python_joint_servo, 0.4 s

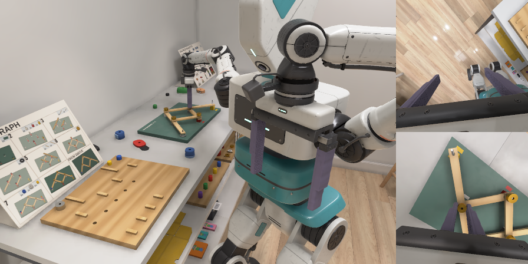R joints 68 130 -105 47 -58 77 125, -133 -788 847, 0 -1 -100, 54 84 0, 24. L joints -9 138 37 105 -39 94 -143, 349 268 1107, 0 0 -100, 0 -100 0, 128. Torso joints 271. Base. Camera 749 570 1442, -51 -74 -43, -82 57 -2
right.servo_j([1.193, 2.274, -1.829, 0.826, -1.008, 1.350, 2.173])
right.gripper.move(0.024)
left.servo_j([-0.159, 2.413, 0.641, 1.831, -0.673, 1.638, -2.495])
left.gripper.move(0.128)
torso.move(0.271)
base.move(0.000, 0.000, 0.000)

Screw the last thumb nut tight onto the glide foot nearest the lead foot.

right.servo_j([1.133, 2.262, -1.877, 0.829, -0.915, 1.316, 2.926])
right.gripper.move(0.000)
left.servo_j([-0.158, 2.412, 0.641, 1.833, -0.673, 1.637, -2.494])
